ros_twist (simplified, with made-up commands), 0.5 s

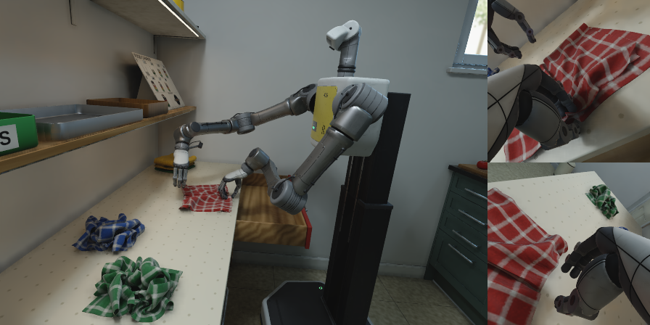R 689 -126 882, 9 -1 -100, -10 99 -2, 36, tips 14 24 134, 25 77 136, 7 77 136, -11 77 131. L 464 -154 816, 5 0 -100, -100 2 -5, 18, tips 17 -39 133, 24 -70 135, 6 -76 135, -11 -70 132. Base. Camera 514 1059 1313, -8 -96 -26, -100 7 7

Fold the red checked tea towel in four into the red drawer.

right_twist: {linear: {x: -0.015, y: -0.026, z: 0.008}, angular: {x: 0.04, y: 0.04, z: -0.26}}
right_gripper: {position: 0.036}
right_thumb: {thumb_x: 0.000, thumb_y: 0.000, thumb_z: 0.000}
right_index: {index_x: 0.000, index_y: 0.000, index_z: 0.000}
right_middle: {middle_x: 0.000, middle_y: 0.000, middle_z: 0.000}
right_ring: {ring_x: 0.000, ring_y: 0.000, ring_z: 0.000}
left_twist: {linear: {x: -0.006, y: 0.000, z: 0.038}, angular: {x: 0.00, y: 0.00, z: 0.00}}
left_gripper: {position: 0.040}
left_thumb: {thumb_x: -0.003, thumb_y: 0.014, thumb_z: -0.001}
left_index: {index_x: 0.002, index_y: -0.011, index_z: 0.000}
left_middle: {middle_x: 0.000, middle_y: -0.006, middle_z: 0.003}
left_ring: {ring_x: 0.000, ring_y: -0.009, ring_z: 0.000}
cmd_vel: {linear: {x: 0.000, y: 0.000}, angular: {z: 0.000}}
